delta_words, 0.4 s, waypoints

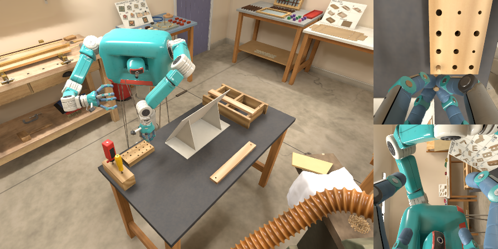R -379 686 1027, 96 -1 29, -20 70 69, 92, tips 0 -53 123, 53 0 123, 0 53 123, -53 0 123. L -211 929 957, 1 100 -1, -100 1 -1, 3, tips 0 8 122, 7 0 123, 0 -8 123, -8 0 123. Base. Camera 1033, 0 65 76, 100 -1 0

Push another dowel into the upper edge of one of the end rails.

R down 1 near 1 tipaway 0 close 1t500500500i501500500m500500500r499500500 L right 69 up 35 away 45 tipaway 0 close 3t500489493i482500488m500519488r519500488 B500500500
